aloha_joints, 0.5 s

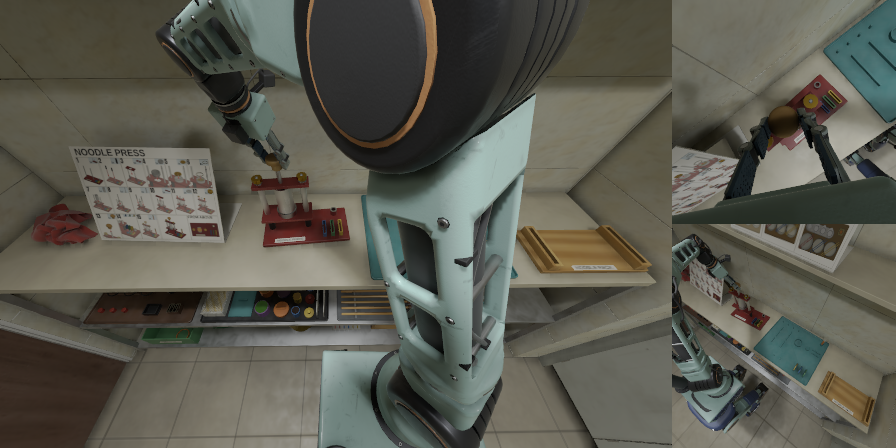R joints -47 17 -4 87 -23 64 72, 498 305 291, 42 -11 -90, -35 -94 -5, 47. Torso joints 283. Base. Camera -2 137 616, 65 1 -76, 2 -100 0
[-0.818, 0.295, -0.070, 1.510, -0.393, 1.120, 1.252, 0.34, 0.283, 0.000, 0.000, 0.000]

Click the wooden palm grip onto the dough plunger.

[-0.815, 0.297, -0.069, 1.498, -0.388, 1.134, 1.243, 0.25, 0.283, 0.000, 0.000, 0.000]
